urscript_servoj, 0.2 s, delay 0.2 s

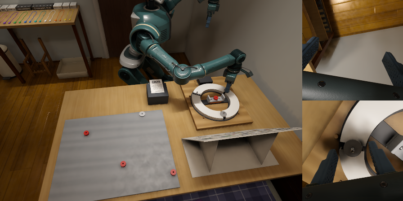R joints 78 38 -68 76 -109 97 50, 582 -261 78, 13 -4 -99, -27 -96 0, 54. L joints 126 40 -96 106 -59 99 -114, 389 150 265, 0 0 -100, 0 100 0, 110. Torso joints 258. Base. Camera 321 -1083 792, -16 63 -76, 96 27 1
servoj([1.3659, 0.6613, -1.1903, 1.3245, -1.9022, 1.6885, 0.8677]) # right
rq_move(130) # right
servoj([2.1928, 0.7002, -1.6810, 1.8417, -1.0345, 1.7252, -1.9829]) # left
rq_move(0) # left
set_torso([0.258])
set_base([0.000, 0.000, 0.0000])

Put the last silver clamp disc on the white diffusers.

servoj([1.3932, 0.7764, -1.1474, 1.4746, -1.8369, 1.7849, 0.9267]) # right
